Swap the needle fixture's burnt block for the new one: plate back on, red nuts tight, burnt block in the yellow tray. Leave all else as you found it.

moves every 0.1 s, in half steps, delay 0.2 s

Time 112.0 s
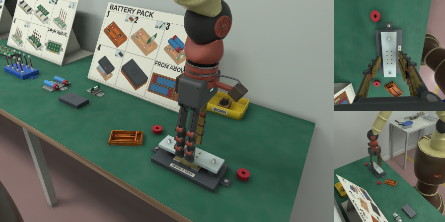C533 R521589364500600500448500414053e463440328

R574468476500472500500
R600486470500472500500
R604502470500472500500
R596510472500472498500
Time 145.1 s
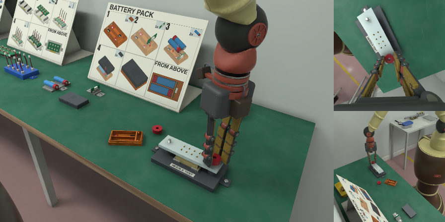C533 R533592356500600500594500534028e471445325

R498496500500570500500
R500496500500554500500
R500496500500540500500
R500496500500522500500
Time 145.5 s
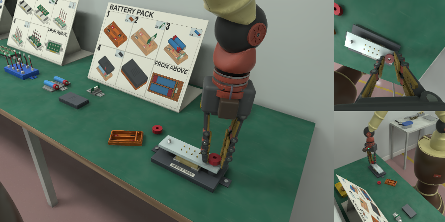C533 R533592356500600500598500478028e471445325

hold
hold
R500496500502502498516
hold
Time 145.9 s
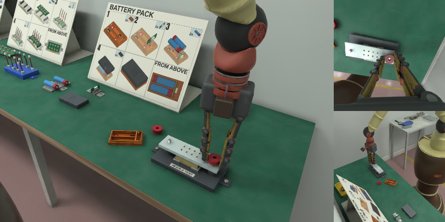C533 R533592356500600499594500466028e471445325

hold
R500496500500502500500
hold
hold
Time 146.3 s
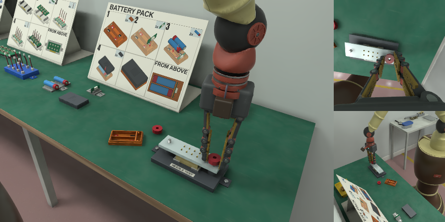C533 R533592356500600500594500466030e471445325

hold
hold
hold
R498488498500498500500
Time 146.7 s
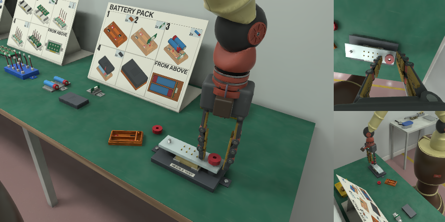C533 R533592356500600500594500465044e471445325

R498478498500490500500
R498462500502470500500
R494452502502446500503
R483452517500418500500
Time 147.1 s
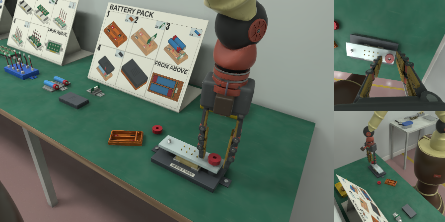C533 R533590356500600500596500470044e469443324

R469464535500398500500
R456482552500390500500
R447492562500388500500
R443496567500386500500
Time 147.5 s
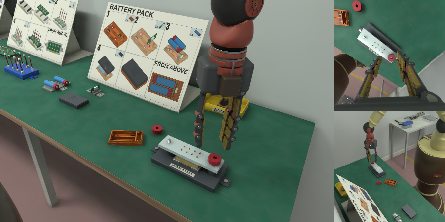C533 R529581362501600500595499532047e463438326

R443496567500386502500
R441498567500388502500
R441498567500388502500
R441498567502386502500
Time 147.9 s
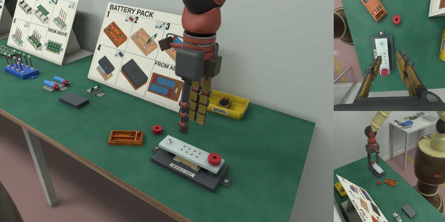C533 R517581376500600499539500592047e457438333

R445498566502386502500
R450506558502388500500
R460516547502392500500
R474530528500408502500
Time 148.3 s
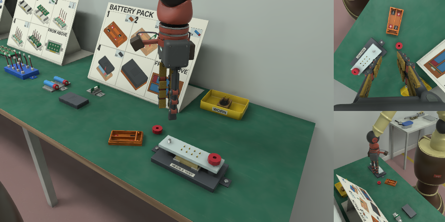C533 R505582391500600500458501591047e452439340

R487536513500428502500
R494532500502456502500
R498518498502480500500
R498506498
